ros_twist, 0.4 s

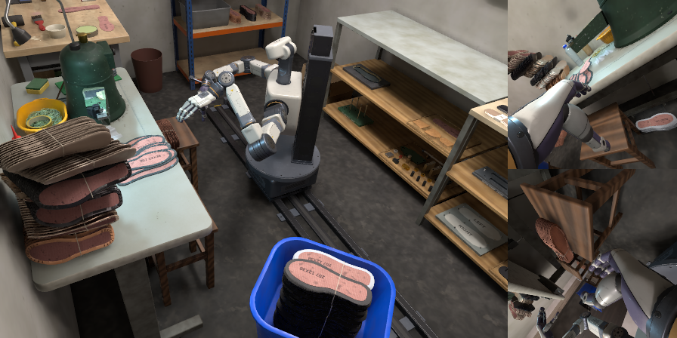R 519 -26 539, -3 95 31, 11 31 -94, 47, tips 15 16 124, 21 78 125, 4 78 125, -13 78 122, -28 80 110. L 429 491 768, 27 25 -93, -70 -61 -37, 96, tips 15 16 121, 21 -110 122, 4 -110 123, -13 -111 119, -27 -105 101. Base. Camera 71 1865 1706, 4 -76 -65, -99 -10 6

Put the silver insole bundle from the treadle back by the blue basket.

right_twist: {linear: {x: 0.000, y: 0.000, z: 0.000}, angular: {x: 0.00, y: 0.00, z: 0.00}}
right_gripper: {position: 0.047}
right_thumb: {thumb_x: 0.000, thumb_y: 0.000, thumb_z: 0.000}
right_index: {index_x: 0.000, index_y: 0.000, index_z: 0.000}
right_middle: {middle_x: 0.000, middle_y: 0.000, middle_z: 0.000}
right_ring: {ring_x: 0.000, ring_y: 0.000, ring_z: 0.000}
right_little: {little_x: 0.000, little_y: 0.000, little_z: 0.000}
left_twist: {linear: {x: 0.000, y: 0.000, z: 0.000}, angular: {x: -0.01, y: 0.00, z: 0.00}}
left_gripper: {position: 0.096}
left_thumb: {thumb_x: 0.000, thumb_y: 0.000, thumb_z: 0.000}
left_index: {index_x: 0.000, index_y: 0.000, index_z: 0.000}
left_middle: {middle_x: 0.000, middle_y: 0.000, middle_z: 0.000}
left_ring: {ring_x: 0.000, ring_y: 0.000, ring_z: 0.000}
left_little: {little_x: -0.001, little_y: 0.002, little_z: 0.003}
cmd_vel: {linear: {x: 0.099, y: -0.151}, angular: {z: -0.184}}
